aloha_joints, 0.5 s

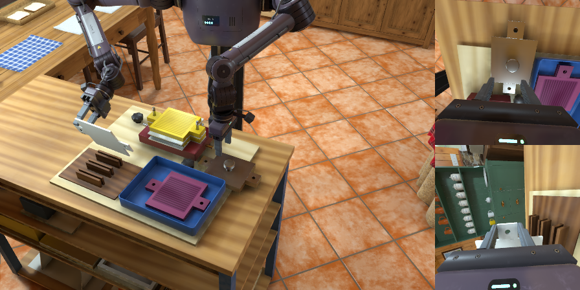R joints 71 86 -107 118 20 -50 -2, 557 -420 172, 87 -33 -36, -34 13 -93, 43. L joints 106 9 -122 75 -65 23 46, 551 52 118, -1 0 -100, 94 -35 -1, 58. Torso joints 783. Base. Camera 1584 166 1052, -74 -10 -67, -11 99 -2
[1.843, 0.154, -2.134, 1.312, -1.129, 0.393, 0.809, 0.52, 1.235, 1.502, -1.864, 2.065, 0.348, -0.875, -0.037, 0.39, 0.783, 0.000, 0.000, 0.000]

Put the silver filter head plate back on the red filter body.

[1.777, 0.150, -2.185, 1.213, -1.083, 0.388, 0.736, 0.52, 1.416, 1.577, -1.631, 2.300, -0.805, -0.854, 0.750, 0.29, 0.783, 0.000, 0.000, 0.000]
